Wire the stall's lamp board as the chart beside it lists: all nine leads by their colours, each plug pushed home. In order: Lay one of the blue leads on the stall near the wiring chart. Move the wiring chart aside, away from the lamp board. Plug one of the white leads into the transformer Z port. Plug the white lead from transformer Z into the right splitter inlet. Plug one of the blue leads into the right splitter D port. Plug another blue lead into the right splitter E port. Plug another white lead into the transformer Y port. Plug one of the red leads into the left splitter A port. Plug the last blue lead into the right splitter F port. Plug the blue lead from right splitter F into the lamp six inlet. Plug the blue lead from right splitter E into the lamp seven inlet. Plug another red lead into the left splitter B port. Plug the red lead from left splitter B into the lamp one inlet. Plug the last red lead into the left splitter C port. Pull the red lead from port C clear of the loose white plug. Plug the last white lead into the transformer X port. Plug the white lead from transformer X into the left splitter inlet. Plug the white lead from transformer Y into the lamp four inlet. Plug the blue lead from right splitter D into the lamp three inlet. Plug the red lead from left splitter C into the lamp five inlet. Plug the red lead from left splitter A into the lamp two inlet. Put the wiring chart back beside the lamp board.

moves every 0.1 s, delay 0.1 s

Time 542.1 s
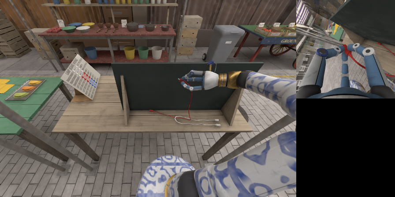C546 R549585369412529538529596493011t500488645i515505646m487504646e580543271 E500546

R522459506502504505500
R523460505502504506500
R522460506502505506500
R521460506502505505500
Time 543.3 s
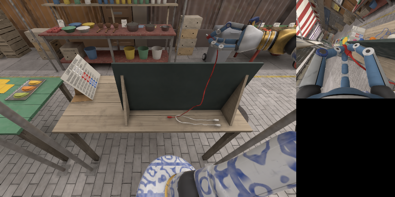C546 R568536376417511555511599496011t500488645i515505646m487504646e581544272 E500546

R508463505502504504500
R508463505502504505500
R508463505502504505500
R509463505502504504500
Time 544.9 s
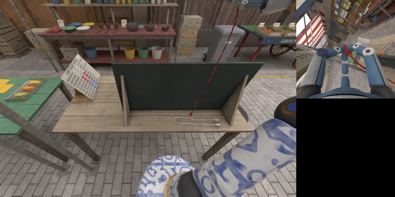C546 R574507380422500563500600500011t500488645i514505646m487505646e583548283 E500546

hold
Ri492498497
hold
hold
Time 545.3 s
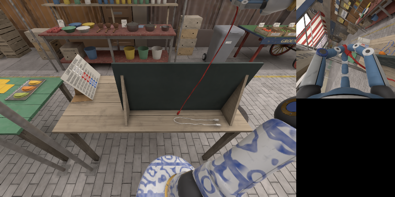C546 R574507380422500563500600500011t500488645i515505647m487505646e583548283 E500546

hold
hold
hold
hold
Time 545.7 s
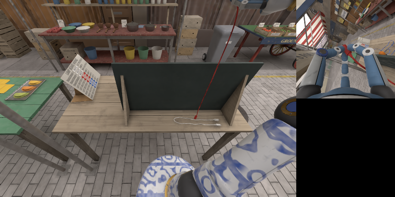C546 R574507380422500563500600500011t500488645i515505647m487505646e583548283 E500546

hold
hold
hold
B499499501
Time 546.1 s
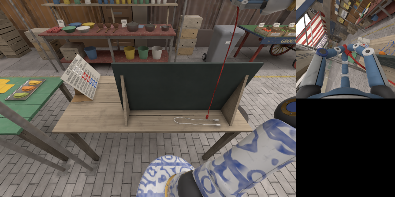C546 R574507380422500563500600500011t500488645i515505647m487505646e583548283 E500546

B496497503
B492494505
B488490508
B484487510
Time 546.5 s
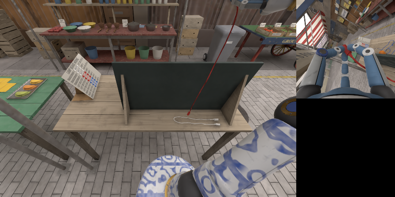C546 R574507380422500563500600500011t500488645i515505647m487505646e583548284 E500546

B481485513
B478482515
B475479517
B471476519
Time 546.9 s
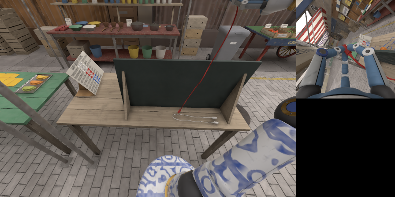C546 R574507380422500563500600500011t500488645i515505647m487505646e582548285 E500546

B469474521
B466472523
B464471524
B463469525
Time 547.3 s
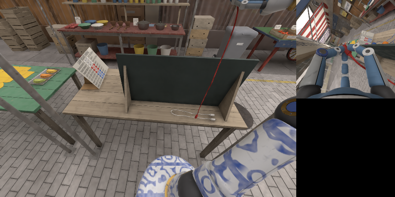C546 R574507380422500563500600500011t500488645i515505647m487505646e582548285 E500546

B462467526
B460466527
B459466528
B458466528
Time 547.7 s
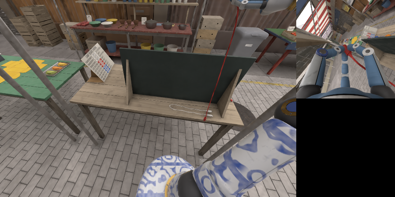C546 R574507380422500563500600500011t500488645i515505647m487505646e583548284 E500546

B458465528
B459465528
B460466528
B460467527
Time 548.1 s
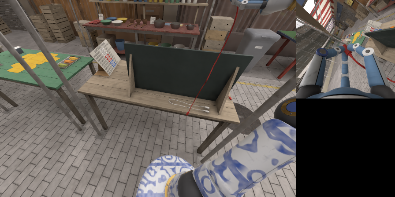C546 R574507380422500563500600500011t500488645i515505647m487505646e583548283 E500546

B461468526
B463469525
B465470524
B467472522
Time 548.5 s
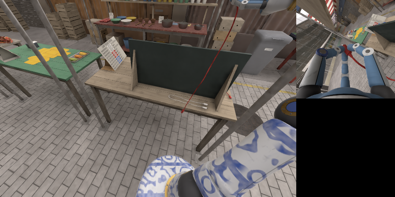C546 R574507380422500563500600500011t500488645i515505647m487505646e582548285 E500546

B470475521
B472478519
B475480517
B478482514
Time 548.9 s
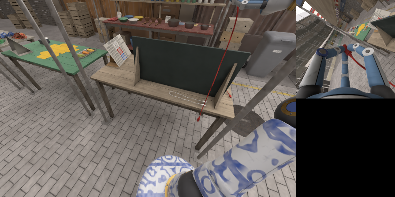C546 R574507380422500563500600500011t500488645i515505647m487505646e582548285 E500546

B482485512
B486488510
B489491507
B493494505
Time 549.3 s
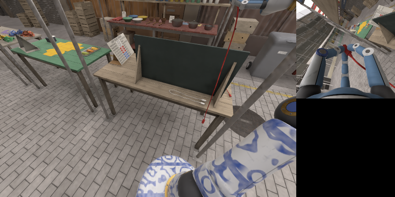C546 R574507380422500563500600500011t500488645i515505647m487505646e583548283 E500546

hold
B498498503
R499500501 B495497507
B491495513
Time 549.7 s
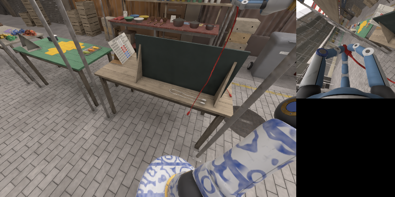C546 R574507380422500563500600500011t500488645i515505647m487505646e583548283 E500546

B487493519
B483491526
B479488532
B475486538
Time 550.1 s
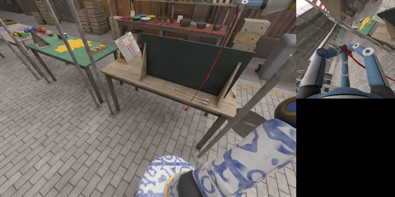C546 R574507380422500563500600500011t500488645i515505647m487505646e583548283 E500546

B471483543
B468481549
B465479554
B462478558
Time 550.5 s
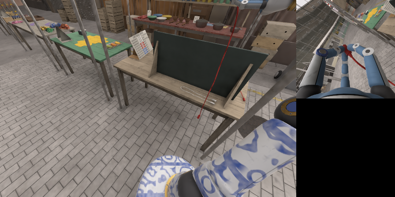C546 R574507380422500563500600500011t500488645i515505647m487505646e583548284 E500546

B460476562
B457474566
B455472569
B453471572
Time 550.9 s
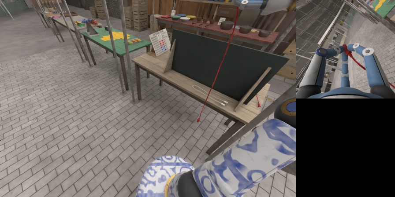C546 R574507380422500563500600500011t500488645i515505647m487505646e583548285 E500546

B452470574
B451469576
B450468578
B449468579
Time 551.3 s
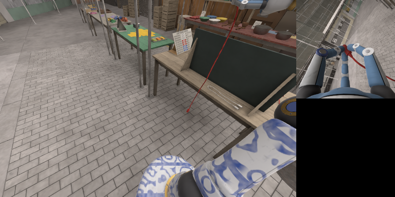C546 R574507380422500563500600500011t500488645i515505647m487505646e583548283 E500546

B449468579
B450468578
B450469577
B451470576
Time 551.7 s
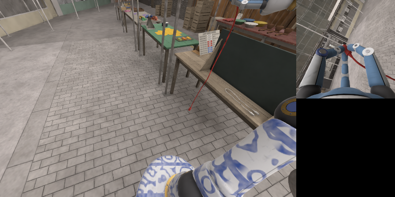C546 R574507380422500563500600500011t500488645i515505647m487505646e583548285 E500546

B452470575
B454471572
B455472569
B457473566
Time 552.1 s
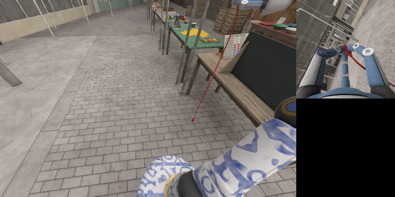C546 R574507380422500563500600500011t500488645i515505647m487505646e583548283 E500546

B459475563
B462477558
B465479554
B468481549
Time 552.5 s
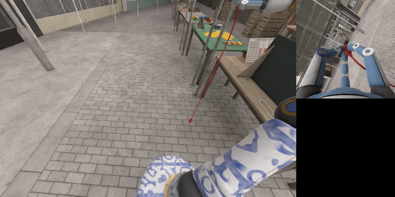C546 R574507380422500563500600500011t500488645i515505647m487505646e583548284 E500546

B472484544
B475486538
B479488532
B482490526
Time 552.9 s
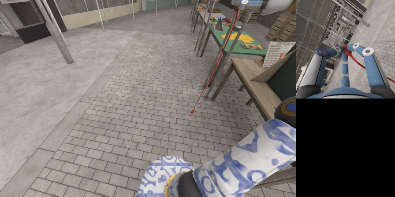C546 R574507380422500563500600500011t500488645i515505647m487505646e583548284 E500546

B486492520
B491495514
B495497508
hold
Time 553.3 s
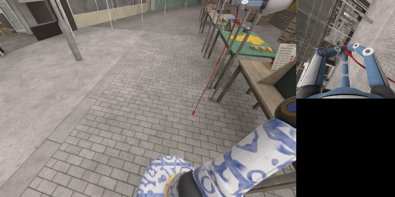C546 R574507380422500563500600500011t500488645i515505647m487505646e583548283 E500546

B496498504
B492497509
B486495515
B482493520
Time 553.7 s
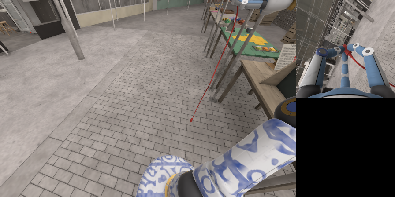C546 R574507380422500563500600500011t500488645i515505647m487505646e583548283 E500546

B477491525
B473489530
B469487535
B465485540
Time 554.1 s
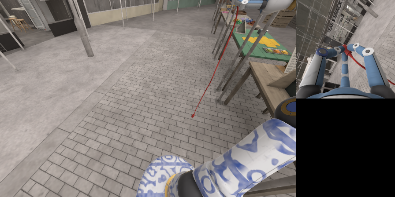C546 R574507380422500563500600500011t500488645i515505647m487505646e583548283 E500546

B461483544
B457482548
B454480551
B451479554
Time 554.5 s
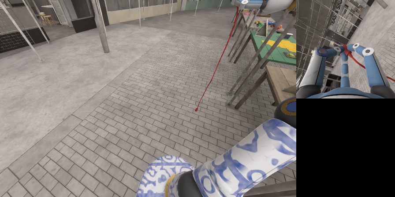C546 R574507380422500563500600500011t500488645i515505647m487505646e583548283 E500546

B449477557
B447476560
B445475563
B443475564
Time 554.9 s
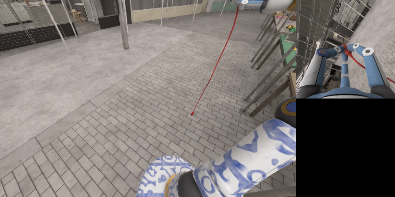C546 R574507380422500563500600500011t500488645i515505647m487505646e583548283 E500546

B442474566
B441474567
B440473567
B440473567
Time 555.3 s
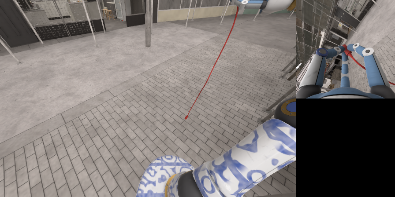C546 R574507380422500563500600500011t500488645i515505647m487505646e583548283 E500546

B441473567
B442474566
B443475564
B444475563
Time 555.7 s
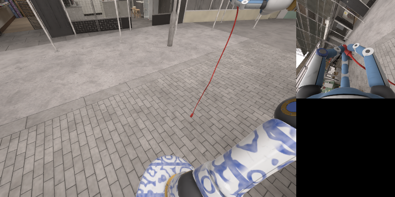C546 R574507380422500563500600500011t500488645i515505647m487505646e583548283 E500546

B445476561
B447477559
B450478556
B453479553
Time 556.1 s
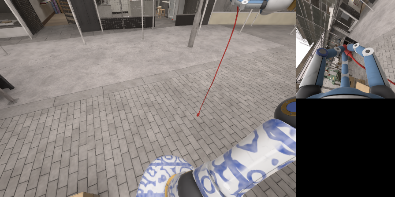C546 R574507380422500563500600500011t500488645i515505647m487505646e583548284 E500546

B456481549
B460483545
B463485541
B467486537
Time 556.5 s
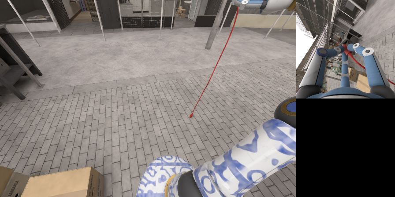C546 R574507380422500563500600500011t500488645i515505647m487505646e583548283 E500546

B471488533
B475490528
B479492522
B484493517
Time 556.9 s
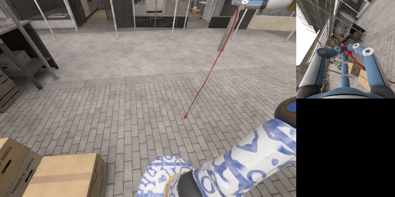C546 R574507380422500563500600500011t500488645i515505647m487505646e583548284 E500546

B489495512
B494498507
B497500503
B496500500
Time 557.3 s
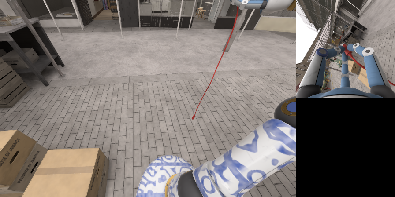C546 R574507380422500563500600500011t500488645i515505647m487505646e583548283 E500546

B491499499
B485498500
B480498500
B475498500
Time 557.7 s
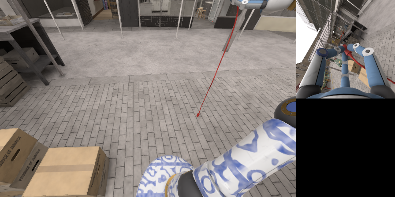C546 R574507380422500563500600500011t500488645i515505647m487505646e583548285 E500546

B470498500
B464497500
B459496500
B455496500
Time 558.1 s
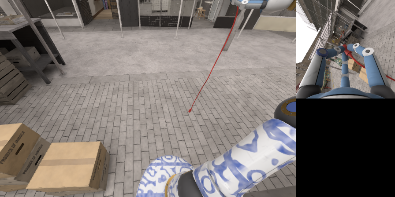C546 R574507380422500563500600500011t500488645i515505647m487505646e583548286 E500546

B451496500
B446495500
B442495500
B439495499
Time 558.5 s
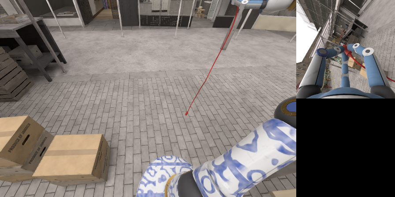C546 R574507380422500563500600500011t500488645i515505647m487505646e583548283 E500546

B436494499
B432494500
B430494500
B428494500
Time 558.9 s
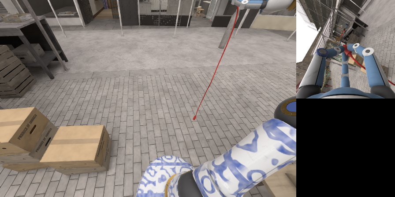C546 R574507380422500563500600500011t500488645i515505647m487505646e583548284 E500546

B426493500
B424493500
B423493500
B422493500
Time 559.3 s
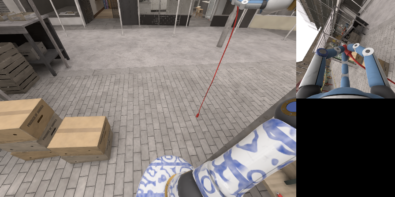C546 R574507380422500563500600500011t500488645i515505647m487505646e583548283 E500546

B422493500
B423493500
B423494500
B424494500
